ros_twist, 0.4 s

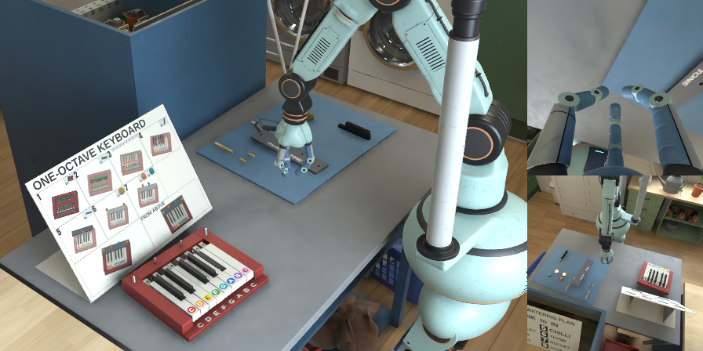R 407 152 90, 0 4 -100, 6 -100 -4, 23, tips 0 -19 147, 17 10 147, -17 10 146. Base. Camera -576 1259 1140, 57 -58 -59, -71 -70 1

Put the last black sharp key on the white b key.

twist: {linear: {x: 0.049, y: -0.261, z: -0.002}, angular: {x: -0.01, y: 0.00, z: 0.00}}
gripper: {position: 0.023}
thumb: {thumb_x: 0.000, thumb_y: 0.000, thumb_z: 0.000}
index: {index_x: 0.000, index_y: 0.000, index_z: 0.000}
middle: {middle_x: 0.000, middle_y: 0.000, middle_z: 0.000}
cmd_vel: {linear: {x: 0.000, y: 0.000}, angular: {z: 0.000}}
